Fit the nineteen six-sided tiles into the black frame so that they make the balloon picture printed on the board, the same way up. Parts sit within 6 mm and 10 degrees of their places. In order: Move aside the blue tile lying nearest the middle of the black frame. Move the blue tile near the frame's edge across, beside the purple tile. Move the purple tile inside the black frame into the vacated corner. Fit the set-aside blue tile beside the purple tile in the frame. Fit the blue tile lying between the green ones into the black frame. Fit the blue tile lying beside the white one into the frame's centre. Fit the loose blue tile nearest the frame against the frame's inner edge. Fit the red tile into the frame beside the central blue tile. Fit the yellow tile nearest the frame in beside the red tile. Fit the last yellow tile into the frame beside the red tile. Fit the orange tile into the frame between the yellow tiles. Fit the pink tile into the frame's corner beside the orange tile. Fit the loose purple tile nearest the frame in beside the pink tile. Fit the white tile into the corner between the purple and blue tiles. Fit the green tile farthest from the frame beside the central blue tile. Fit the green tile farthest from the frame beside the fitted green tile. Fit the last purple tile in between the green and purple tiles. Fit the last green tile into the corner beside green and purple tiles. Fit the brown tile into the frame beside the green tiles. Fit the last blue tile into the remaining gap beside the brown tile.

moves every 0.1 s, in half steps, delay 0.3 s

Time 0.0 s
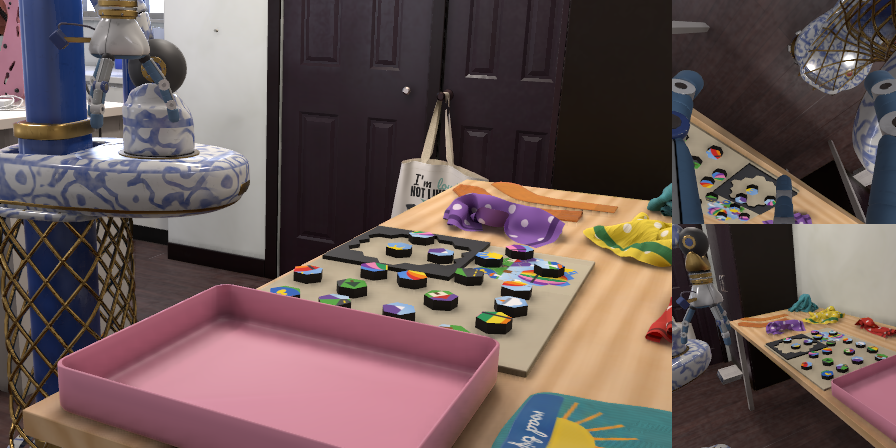C514 R418530560500600501520499598142t500418647i571541647m429541647e374442624

hold
B503497500
B511489500
B521479500
B531469501
B538463501
B542459501
B542459500
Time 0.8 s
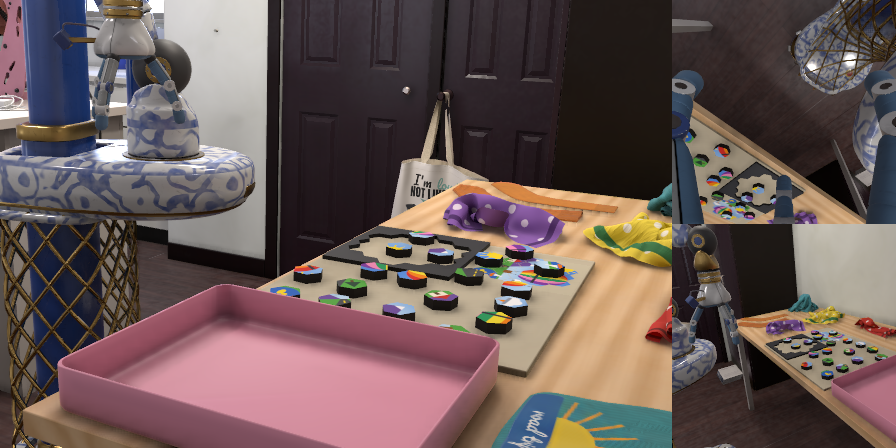C514 R422530553500600501520499598142t500418647i571541647m429541647e378442618

B539461500
B533467500
B525475501
B515486501
hold
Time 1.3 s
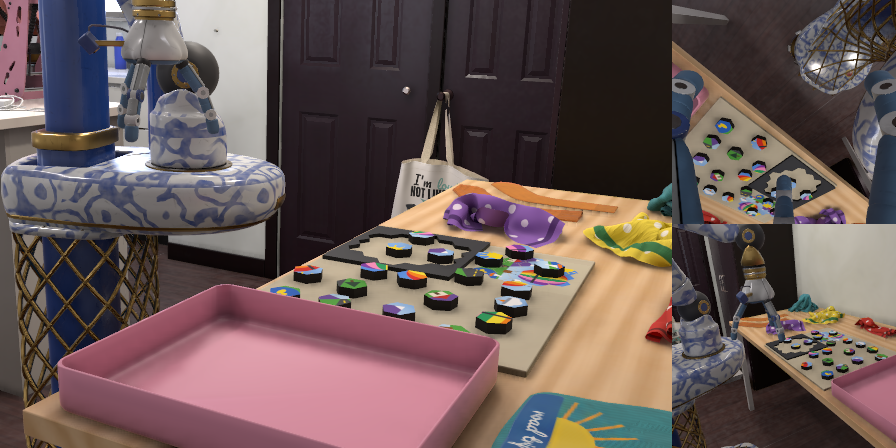C514 R440530528500600501520499598142t500418647i571541647m429541647e395442594

hold
hold
hold
hold
hold
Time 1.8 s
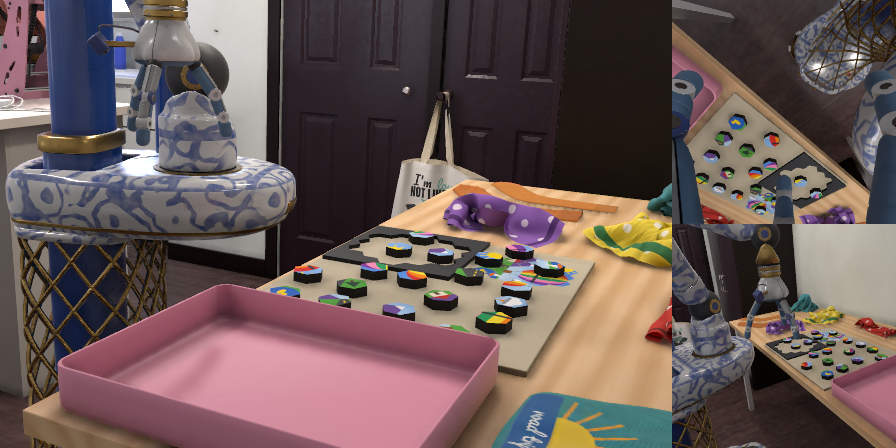C514 R444530522500600501520499598142t500418647i571541647m429541647e400442585

R502502501t500502500i499499500m501499500
R507504504498498499500t500507500i494497500m506497500
R518510509t500512500i490494500m510494500
R529514516498496499500t500511500i490495500m510495500
R545518523500492500500t500509500i491495500m509495500
R560520531500490500500t500506500i491495500m509495500
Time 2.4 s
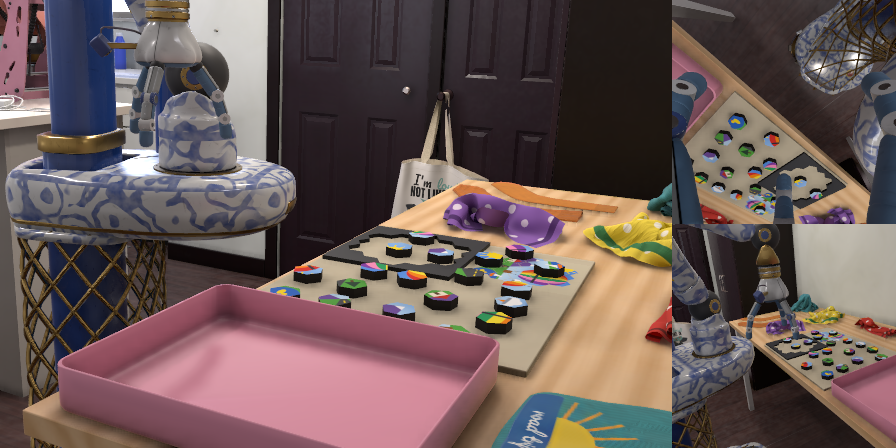C514 R445530522500600500519500598138t500423647i567539647m433539647e400442585

R573526537501490498500t500505500i491494500m509494500
R580530541501488498500t500505500i491495500m509495500
R584532542501488498500t500506500i491495500m509495500
R586534543500488500500t500507500i491495500m509495500
R585536545501488498500t500508500i490494500m509494500
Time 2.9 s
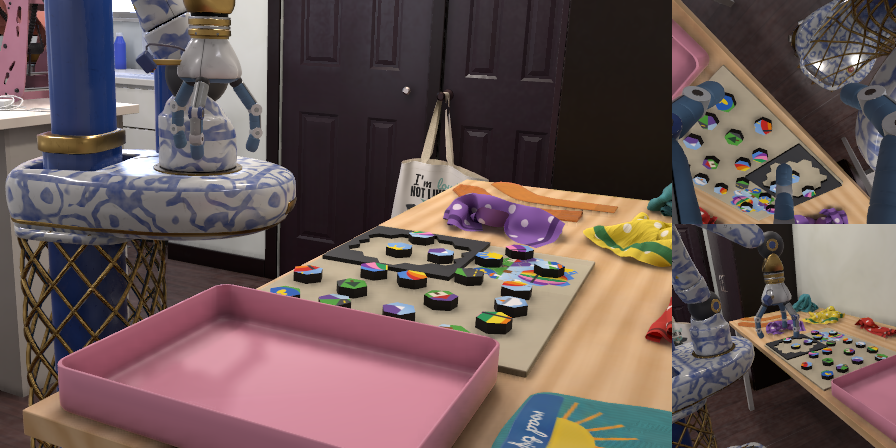C514 R460536530500600500511500599107t500436647i552530647m448530647e406440583

R583538544501486498500t500508500i490494500m510494500
R584540542501486498500t500508500i490494500m510494500
R586540541501488498500t500508500i491495500m510495500e579496470
R586540541501488498500t500509500i495497500m505497500
R584540542501488498500t500512499i496498499m504498499
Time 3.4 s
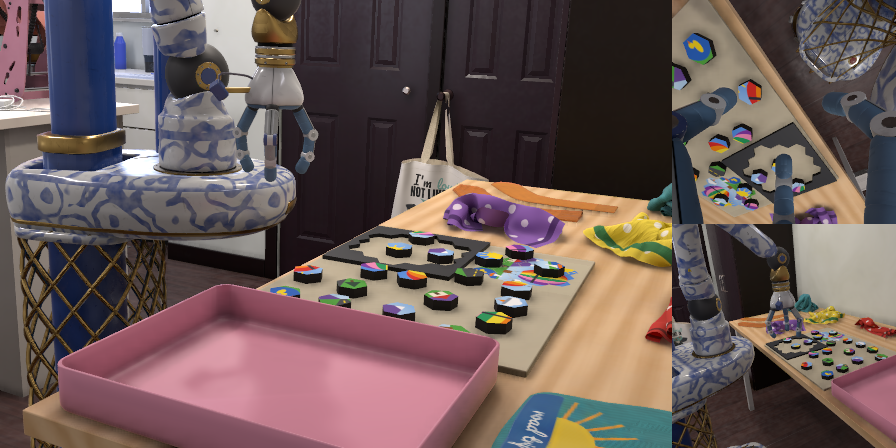C514 R482546542499600500499500600079t500447647i538522647m461522647e425435577

R585540545501486498500t500501499
R587540545501486498500t500507499i488493497m512493497
R585540545501486498500t500502500i500499500m501500500
R585538545501488498500t500504501i502501501
R581536544501488498500t500503500i505503501m495503501
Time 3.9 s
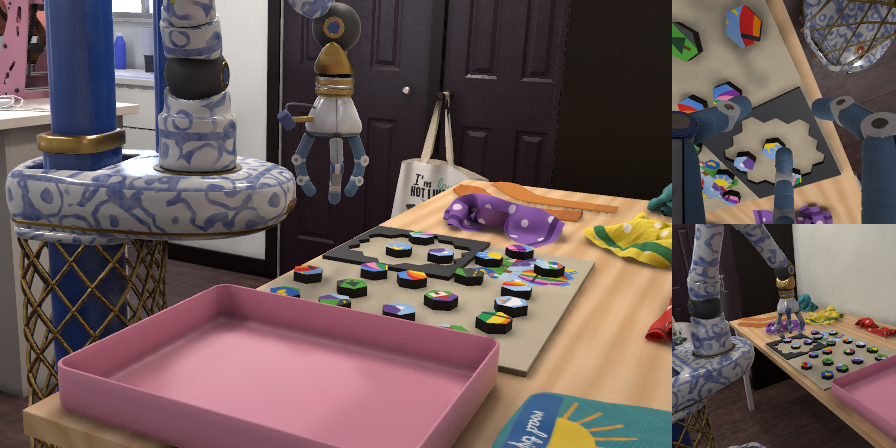C514 R505557553499600500488500599059t500458646i531518646m469518646e445437564

R576534540501488498500t500503500e578536481
R565532535501490498500
R553528527501492498500
R534526518499494498500
R520522510e526520489
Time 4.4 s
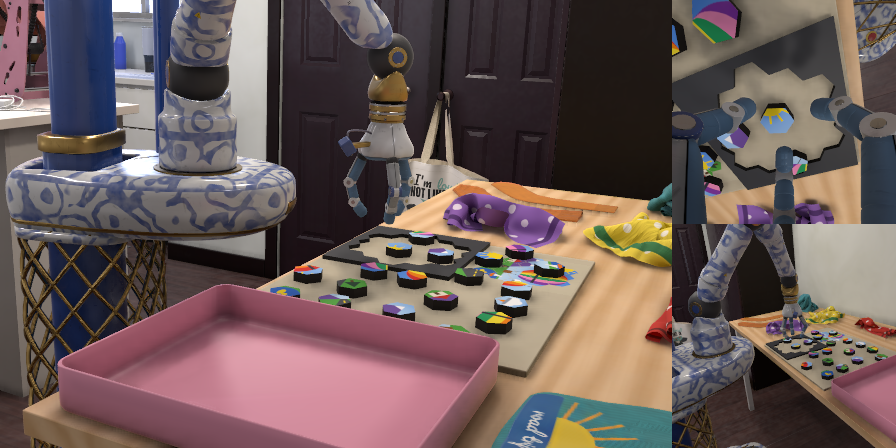C514 R526567564499600500477500597055t500464646i530517646m470518646e466448552

R509518507e513518483
R504514501e504516485
R500510500e502510492
R500506500e501504496
Re501500498
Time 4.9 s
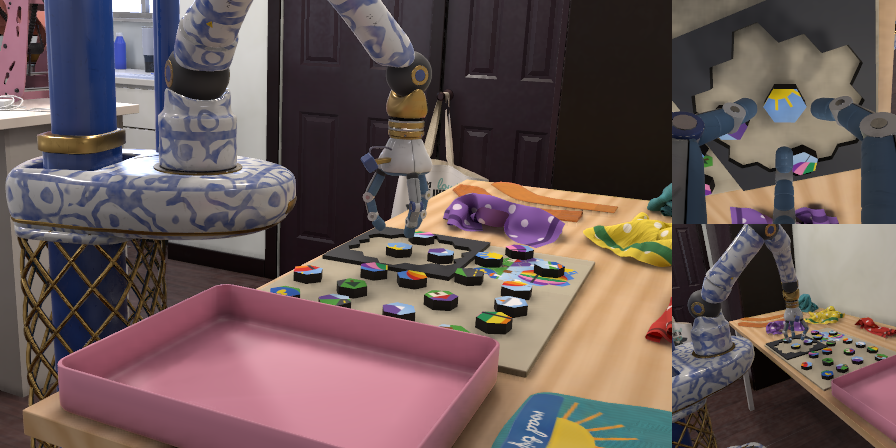C514 R533574567500600500473500596055t500465646i531518646m470518646e476455549

hold
hold
R498506499t500502500i498499500m502499500
R496514499t500505500i496498500m504498500
R498518501
R498520501t500505500i496498500m504498500e506516487
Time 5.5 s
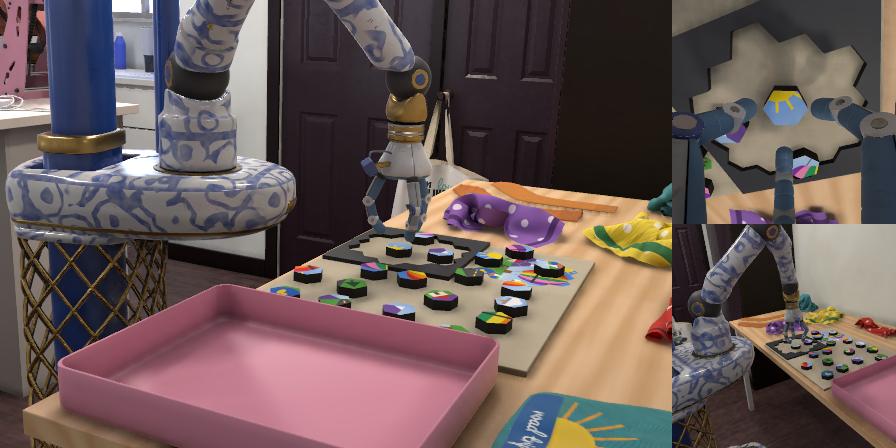C514 R533575567500600499474501596055t500465646i531518646m470518646e477456548

R498520499t500505500i496498500m504497500e505518483
R498516499t500505500i496498500e502516484
R500508500t500505500i496498500m504498500e503508490
R500502500t500502500i496498500m504498500e501502496
Rt500499500i501500500m504498500
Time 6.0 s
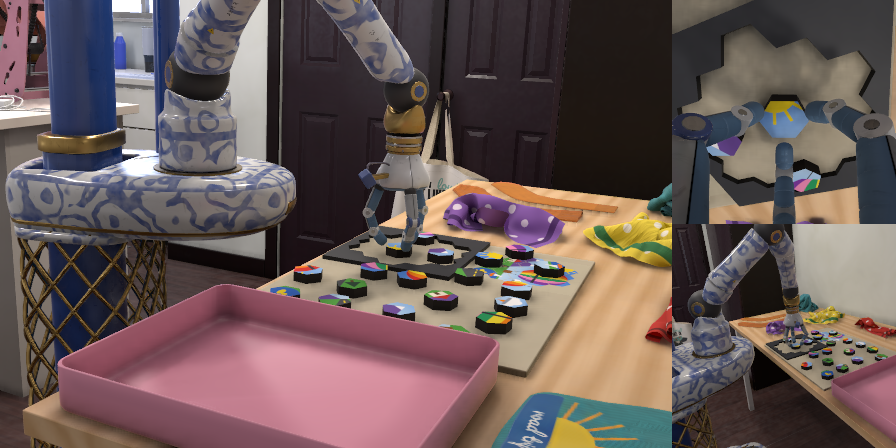C514 R532580567500600500474500596041t500472646i525515646m475515646e479459545

Rt500505498i493495497m506496497
Rt500507498
hold
Rm503498499
R500502500i495497499m505497499
R500494500t500502499i494497498m506497498
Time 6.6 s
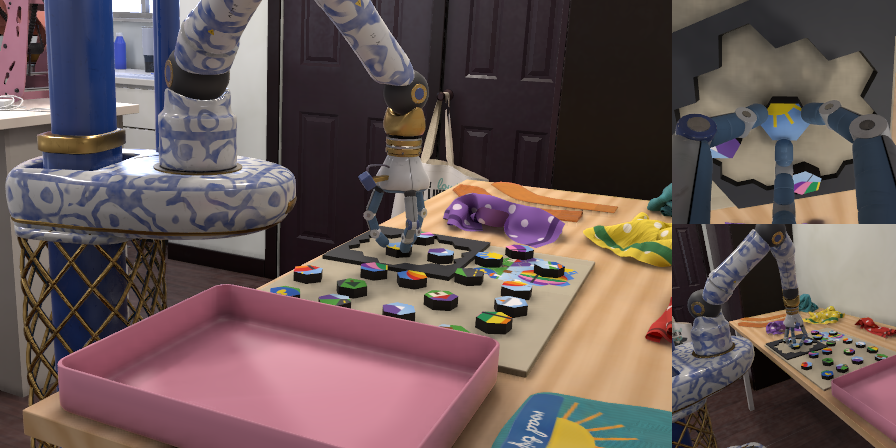C514 R532581567500600499473501596032t500476646i522512646m480512645e479460544

R500484500t500503499i493496498m507496498
R500472500502498501500t500505498i492496497m508496497
R500466500500494500500i491495496m509495496
R498468506500478500500t500507497i490495495m510495495
R497476512500462500500t500508497i489494495m511494495e485492500
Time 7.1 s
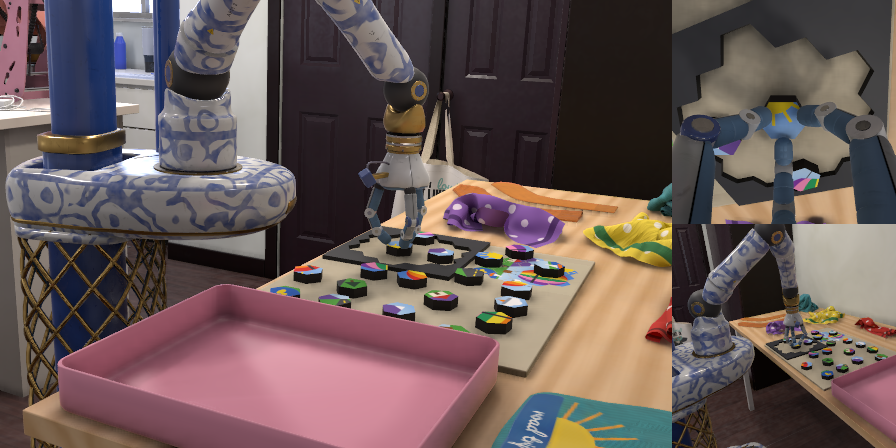C514 R532579567500600499473501596027t500479645i519511645m481511645e478460544

R496486515500442500500t500509496i488494494m512494494e491502495
R495496519500428500500t500510496i487493494m513493494
R493500523500420500500t500511495i486492493m514492493
R493502523500420500500i485492492m515492492
R493504523498420499500t500512494i484491491m516491491e504518485
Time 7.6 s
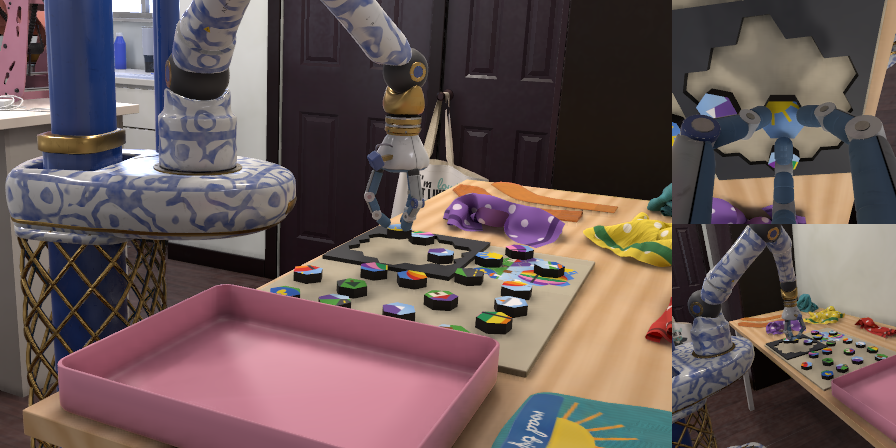C514 R532572569500600500448500586027t500479645i519511645m481511645e474457544

R493506523500420500500e506518487
R494508521500426500500t500514493i482490490m518490490
R495510517500438500500t500515493i481489489m519489489
R497508512500458500500
R498504506500478500500t500516492i479488488m521488488
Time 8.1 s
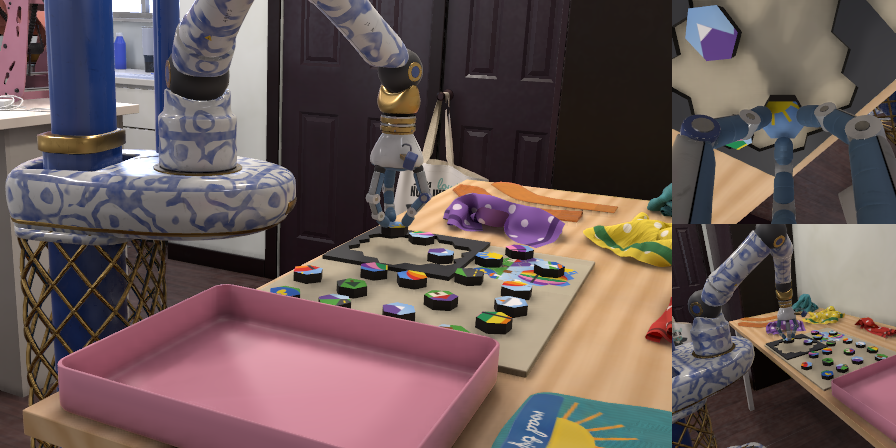C514 R530573575500600500404500528027t500479645i519511645m481511645e474463539

R499502502500492500500t500517492i478488487m522488487
Rt500518491i477487486m523487486
R500500500501500498500
Rt500520490i476486484m524486484
R500498500500500500500t500520489i475486483m525486483
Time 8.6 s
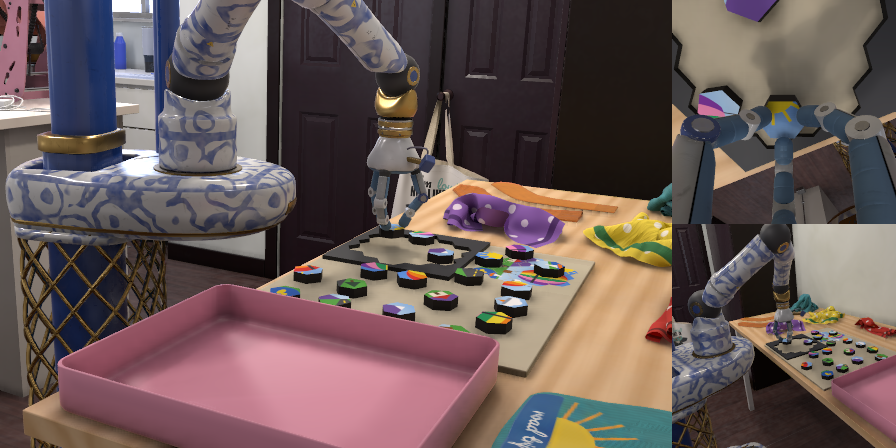C514 R529575578500600500400500494027t500479645i519511645m481511645e475466537

Rt500521489i474485483m526485483
R500500500t500522488i473484482m527485482
Ri472484481m528484481
R500502500
R501506498
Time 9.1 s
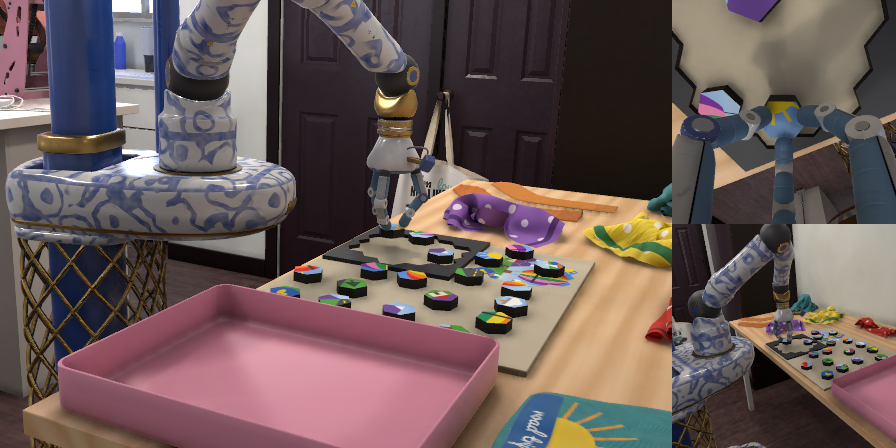C514 R529575578500600500400500494027t500479645i519511645m481511645e475466537

R501510498
R500514500
R498516499
R498516499
R500512500
R500510500
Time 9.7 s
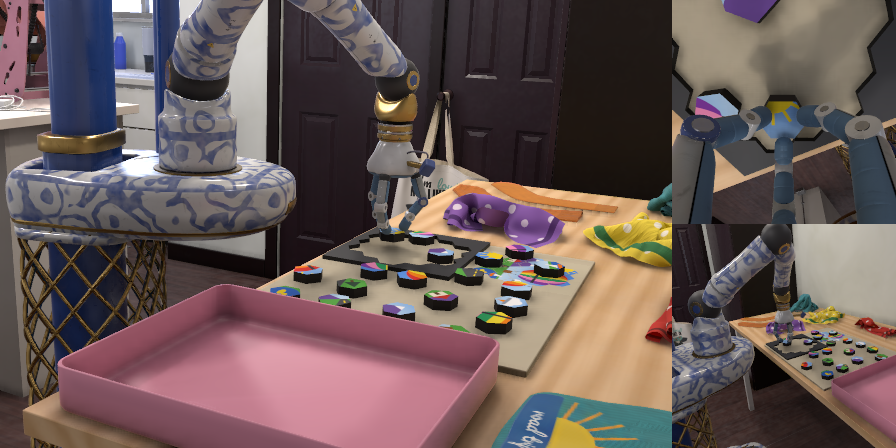C514 R529577578500600500400500494027t500479645i519511645m481511645e476467537

R500506500
hold
hold
R500500500
Rt500515492i480489488m520489488
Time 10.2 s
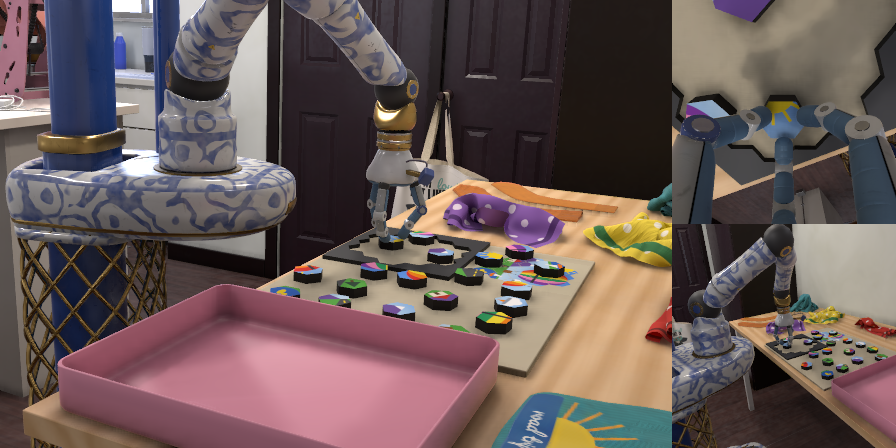C514 R529580578500600500400500494027t500479645i519511645m481511645e478469536

Rt500500498i496498497m504498497
Rt500489501i508505501m492505501
Rt500487502i511506502m489507502
Rt500488502i512507502m488507502
Rt500495501i506503501m494503501
Rt500499500i501501500m499501500
Rt500501500
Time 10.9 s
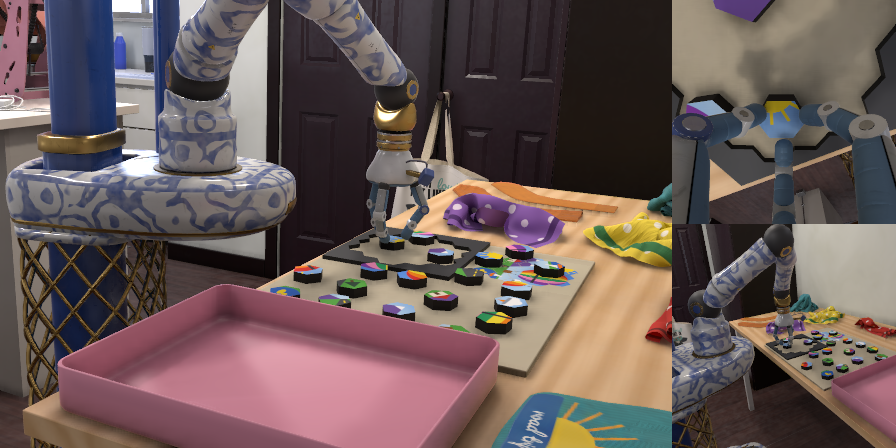C514 R529580578500600500400500494034t500474645i521512645m479512645e478469536

R500494500
R500488500
R503484503
R512482510500498500500
R529486521500490500500
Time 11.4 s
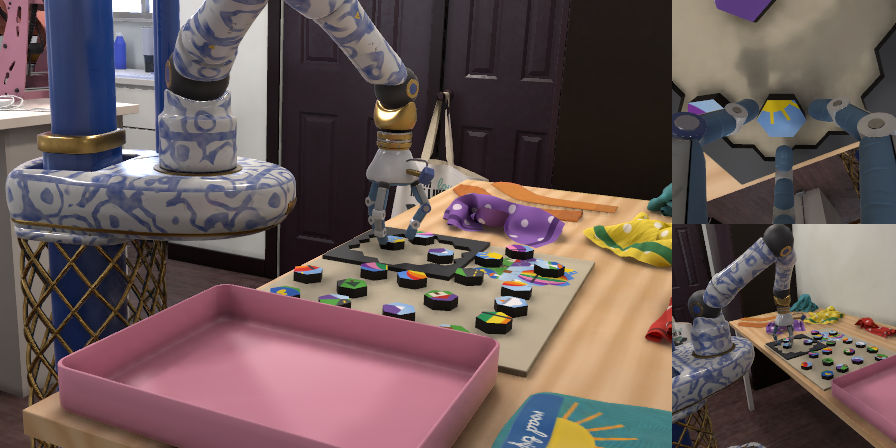C514 R529579578500600500400500494051t500467647i529517647m471517647e478469536

R547492532500484500500
R556500539500482500500
R556504537500484500500
R540506526500488500500
R521504514
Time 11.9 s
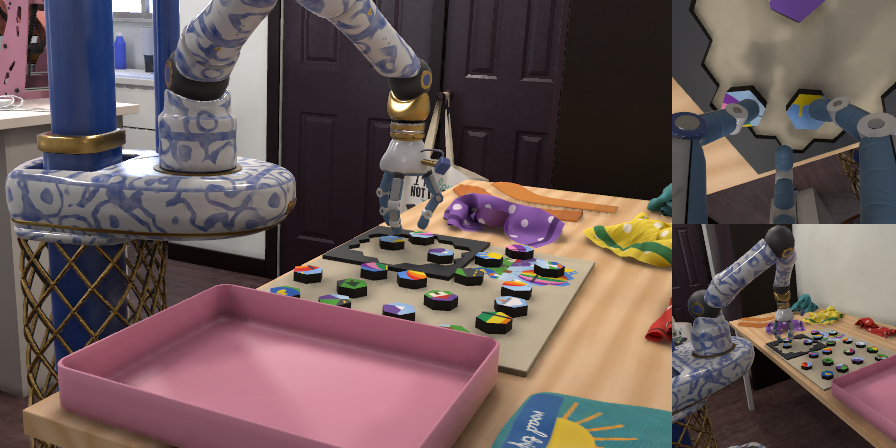C514 R537576583500600500401500486051t500467647i529517647m471517647e481470538

R507502506501498498500
hold
hold
R500498500
hold
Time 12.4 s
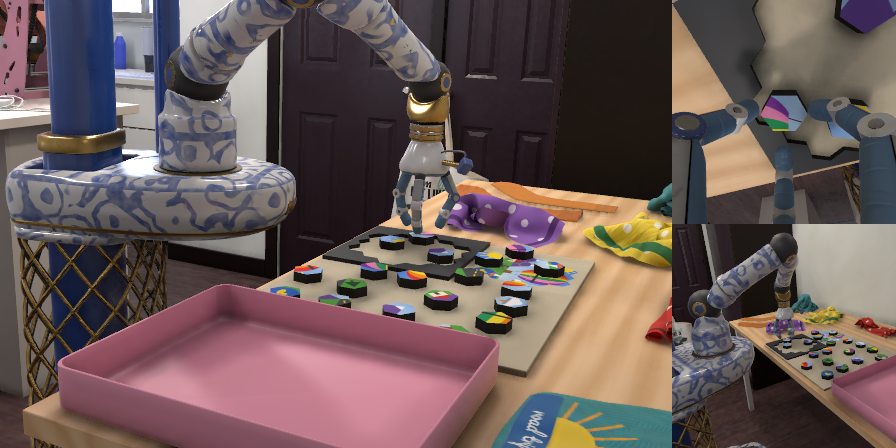C514 R544577588500600500402500479051t500467647i529517647m471517647e490474541

hold
R500506500500498500500t500505500i496497500m504497500
R501514498
R501518498t500505500i496498500m504497500
R500516500t500505500i495498500m504498500
R500510500t500505500i496498500m504498500
Rt500505500i496497500m504498500
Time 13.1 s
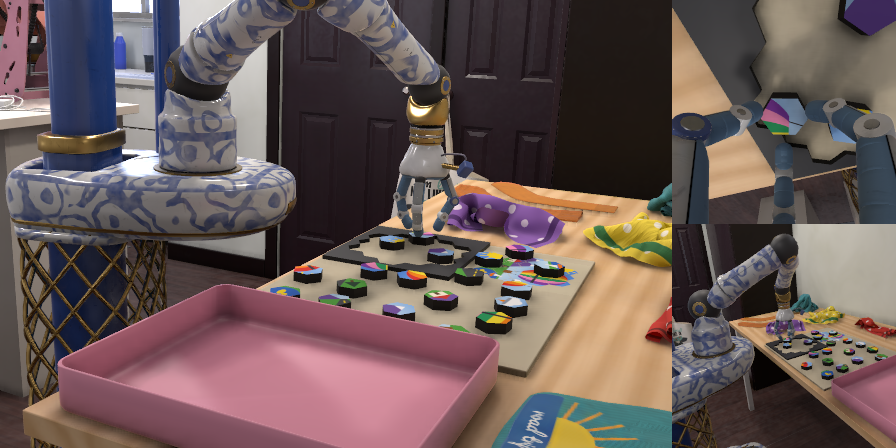C514 R544579588500600500403500478043t500471647i526514647m474515647e491475541

Rt500499500i501500500m504498500
Rt500506498i493495497m507496497
Ri492495497
Rt500507498i491495497
Rm505497498
Rt500503499i494497498m506497498
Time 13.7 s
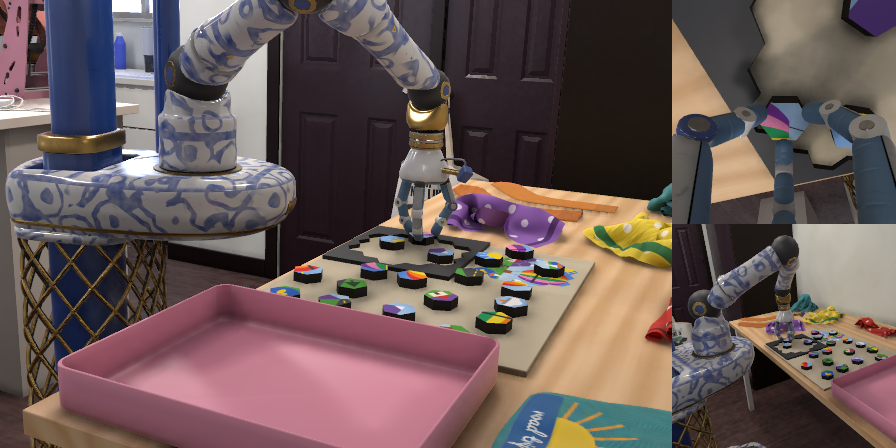C514 R544581588500600500403500478034t500475647i522513646m479512646e491476541

R500496500t500504499i493496498m507496498
R500486500t500504498i492496497m508496497
R498472499t500506498i491495496m509495496e490478506
R497464497500506500500t500507497i490494495m510495495
R494466486500520500500t500508497i489494495m511494495
R489476474500536500500t500509496i488493494m512494494
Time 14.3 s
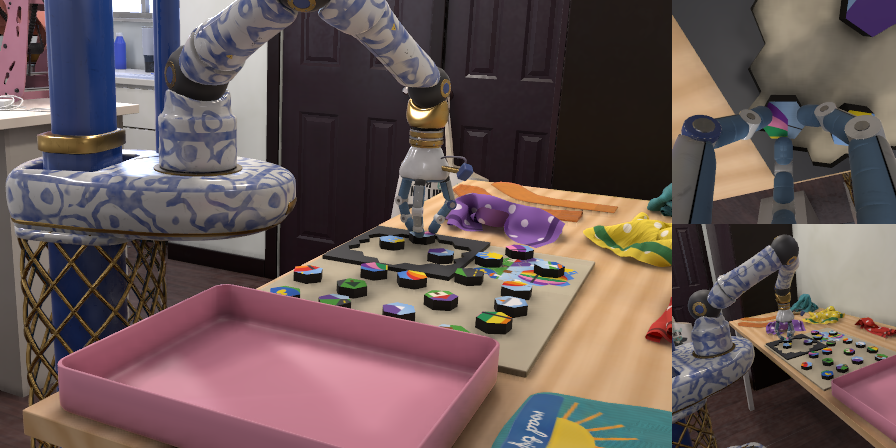C514 R544579588500600500403500478027t500479646i519511646m481510646e491475541

R482486460499552502500t500510496i487493494m513493494
R476496452499564502500t500511495i486492493m514492493
R475500447500570500500i485491492m515492492
R475502447500570500500t500512494i484491491m516491491
R475504447502570501500t500513494i483490491m517491491e466476501
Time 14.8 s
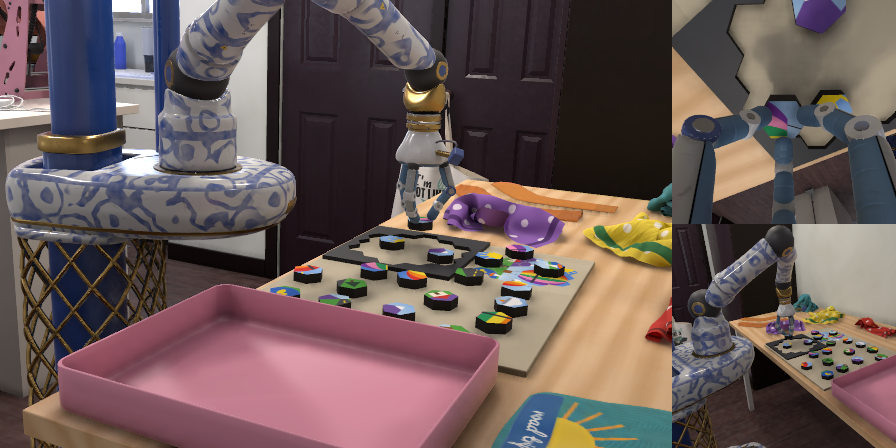C514 R541572582500600500400500503027t500479646i519511646m481511645e484468541

R478506446502570501500t500514493i482490490m518490490
R478508452499564502500t500515493i481489489m519489489
R480508459499556502500i480489488m520489488
R487506473500538500500t500516492i479488488m521488488
R492504485500520500500t500517492i478487487m522488487
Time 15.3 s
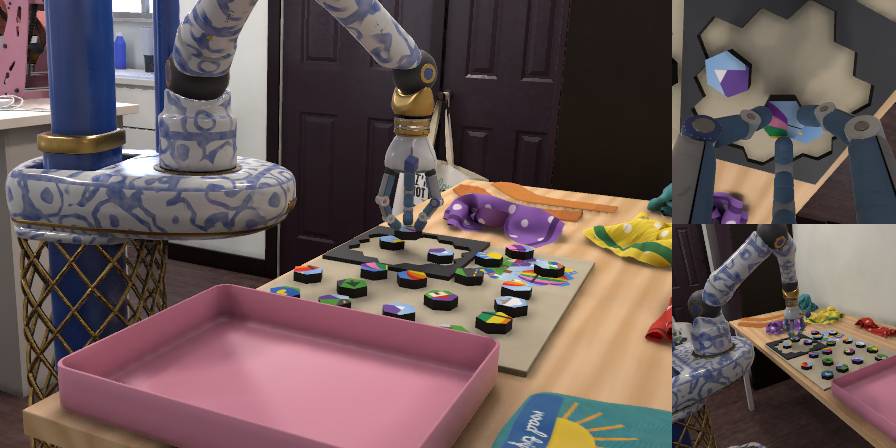C514 R535573568500600500422500563027t500479646i519511646m481511645e475462540

Rt500518491i477487486m523487486
R501502498t500516492i479488488m520488488
hold
hold
R500502500
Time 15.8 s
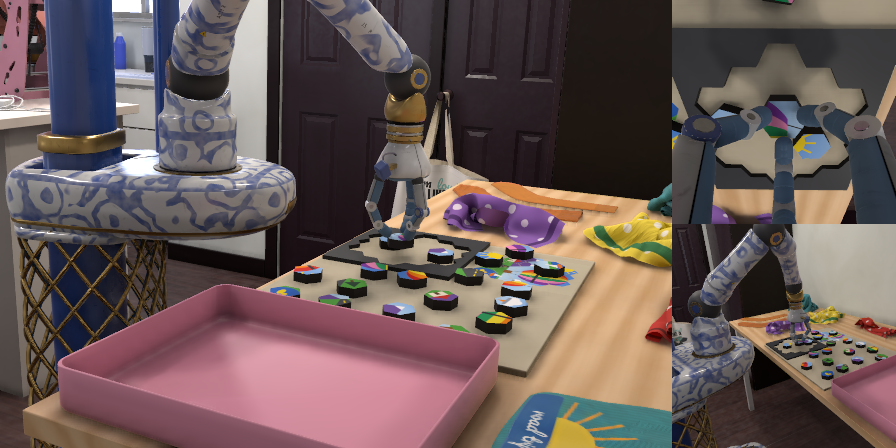C514 R532575562500600500445500583027t500479646i519511646m481511645e472461540

R500504500500502500500
R500510500
R500514500
R500514500
R500514500
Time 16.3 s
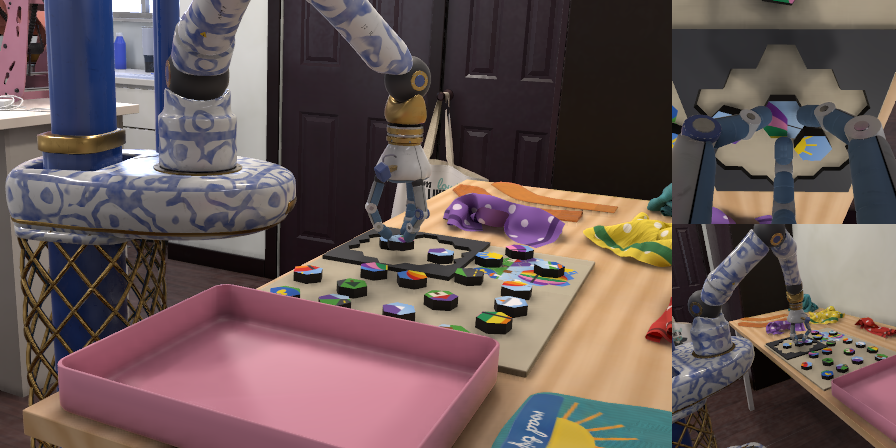C514 R532575562500600500445500584027t500479646i519511646m481510645e472461540

R500514500
R500512500
hold
hold
R500500500
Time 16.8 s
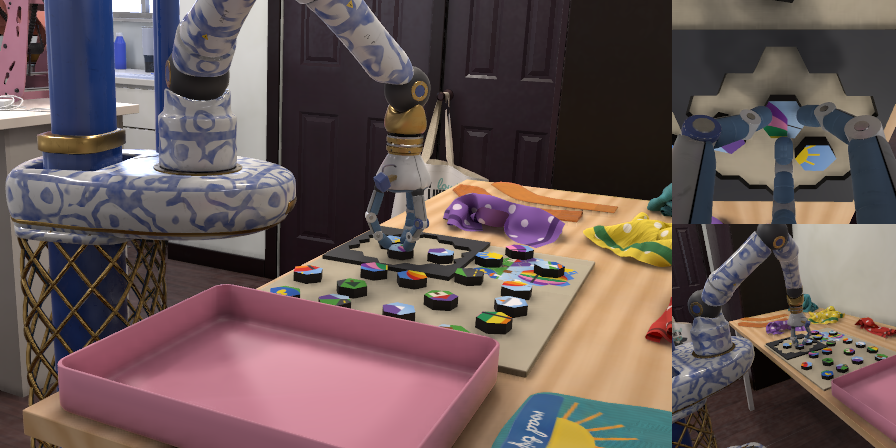C514 R532580562500600500445500584027t500479646i519511646m481510645e474463539

hold
Rm520489488
Rt500509495i486492492m514492492
Rt500497499i499500498m501500498
Rt500489501i509505501m491505501
Rt500487501i510507501m489507501
Ri510506502
Rt500496501i505503501m495503501
hold
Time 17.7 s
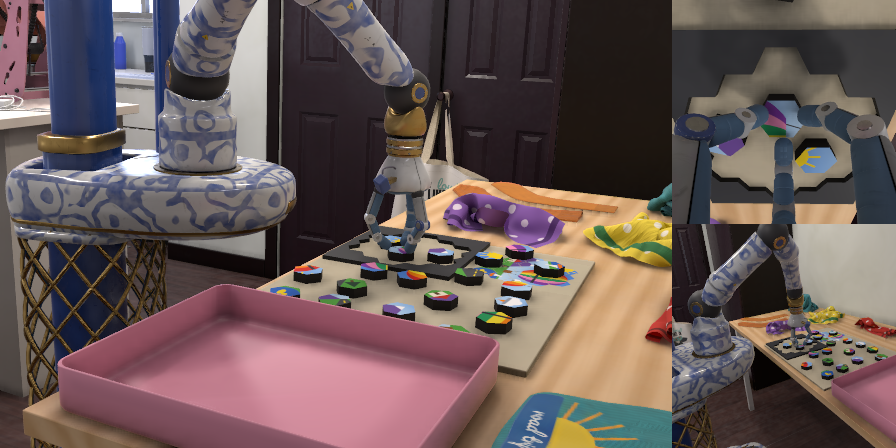C514 R532580562500600500445500584036t500473646i522512645m478512645e475464539

Rt500501500
R500494500
R500490500
R502484499500496500500
R507480498500490500500
R519482497500474500500e502502501
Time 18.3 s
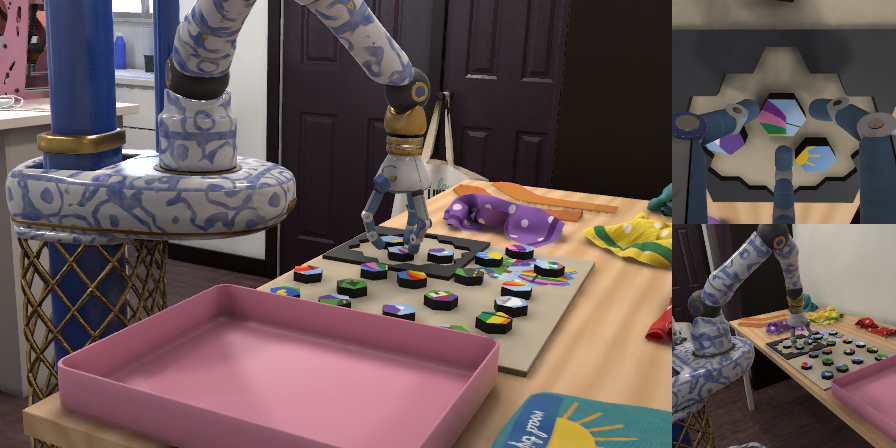C514 R532579562500600500445500584051t500467646i529517647m471517647e475463539

R534488497500458500500
R549496495498442499500
R554502492498434499500
R552508494500436500500
R545508496501444498500
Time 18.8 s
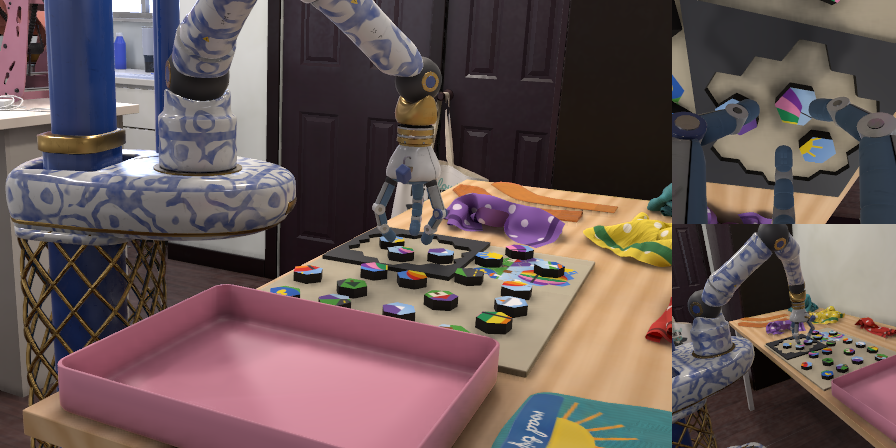C514 R537575561500600500427500568051t500467646i529517647m471517647e475464538

R530506498499462498500
R515504498498480499500
hold
R502500501501498498500
hold
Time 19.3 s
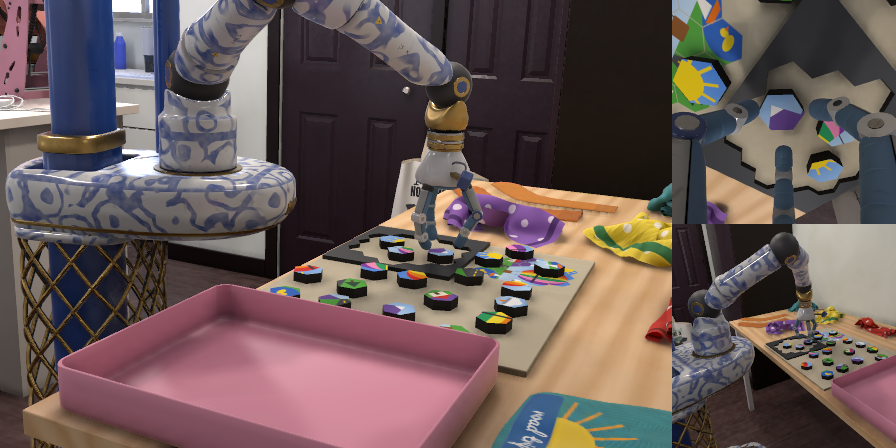C514 R548577560500600500404500527051t500467646i529517647m471517647e481475534

R500500500500500500500
hold
Rt500502500i497499500m503499500
R500506500t500504500i495497500m504498500
R500514500t500504500m504498500
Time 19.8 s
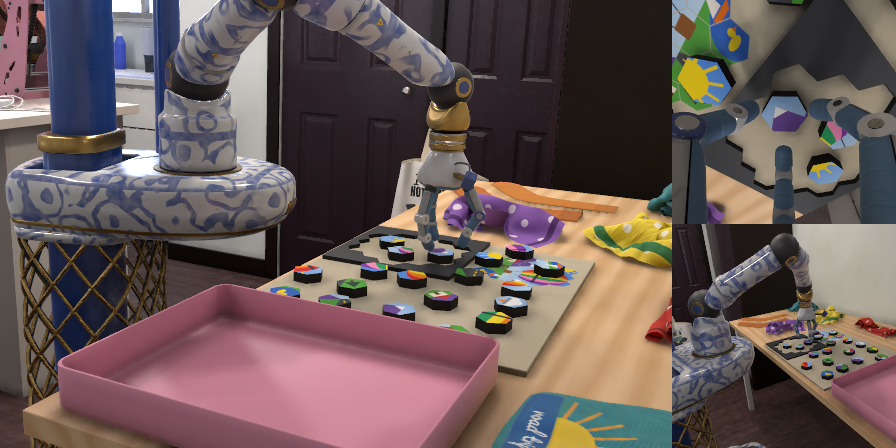C514 R549577560500600500403500525051t500467646i529517647m471517647e482476534

R499518502t500504500i495497500m504498500
R498516501t500504500i495497500m504498500
R498510499t500504500i495497500m504498500
Rt500504500i499500500m504497500
Rt500501500i498499499m501499500
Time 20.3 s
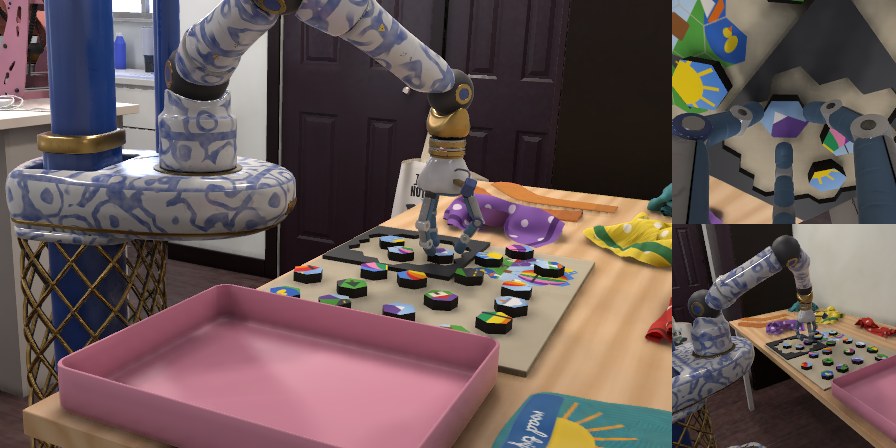C514 R549580560500600500403500525040t500472646i524514647m475514647e483477534

Rt500505498i492495496m507496497
hold
Rt500506498i491495497m508496497
hold
R502502501t500503499i493496498m506497498
R502494501t500503499i492496497m507496497
